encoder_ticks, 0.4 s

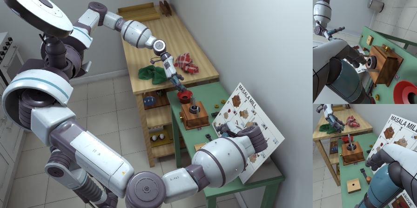R joints 79 37 -74 76 120 -74 -31, 675 -88 192, -54 19 -82, 34 94 0, 119, tips 21 -14 152, 30 130 154, 6 130 154. L joints 85 91 -99 115 132 -25 -117, 541 412 171, 61 -5 -79, 1 100 -6, 107, tips 21 4 155, 33 -123 156, 9 -124 155. Torso joints 543. Base. Camera 516 -917 1111, -8 77 -63, 99 2 -11
2943,2475,1211,2908,3408,1209,1692,119,21,-14,152,30,130,154,6,130,154,3017,3080,919,3361,3554,1761,715,107,21,4,155,33,-123,156,9,-124,155,543,0,0,2048

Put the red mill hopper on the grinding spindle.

2943,2475,1211,2908,3408,1209,1692,119,21,-14,152,30,130,154,6,130,155,2971,3070,894,3280,3666,1736,518,110,21,8,153,33,-124,155,9,-124,154,542,0,0,2048
